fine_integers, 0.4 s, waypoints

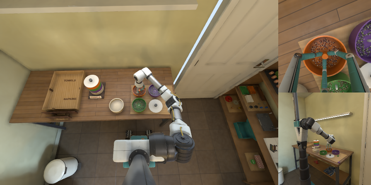R 570 -10 36, 1 0 -100, -76 -65 -1, 17, tips 0 -14 198, 14 8 198, -12 6 198. Base. Camera 36 -6 1166, 41 0 -91, -1 -100 0
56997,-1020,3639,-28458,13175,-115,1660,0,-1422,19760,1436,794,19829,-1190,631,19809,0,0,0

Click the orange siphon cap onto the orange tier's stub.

56906,-1079,4449,-28452,13190,-108,170,0,90,19247,-791,-509,18942,857,-560,18960,-9,1,2
